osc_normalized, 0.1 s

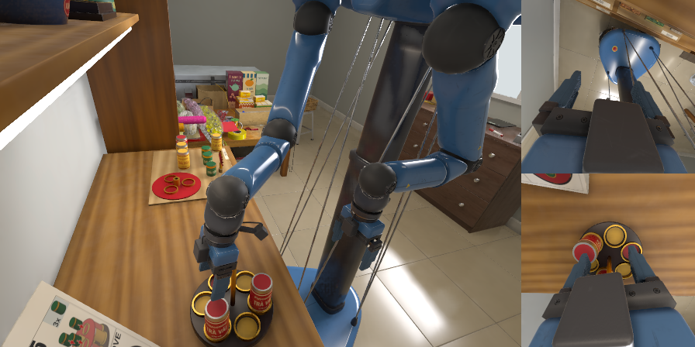R 525 158 134, 16 1 -99, 3 -100 0, 71. L 165 217 130, 0 0 -100, 0 -100 0, 94. Base. Camera 629 516 645, -42 -74 -53, -89 45 8

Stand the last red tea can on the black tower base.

[-0.015, -0.150, 0.000, -0.005, 0.011, 0.026, -0.50, 0.000, 0.000, 0.000, 0.000, 0.000, 0.000, -1.00, 0.000, 0.000, 0.000]
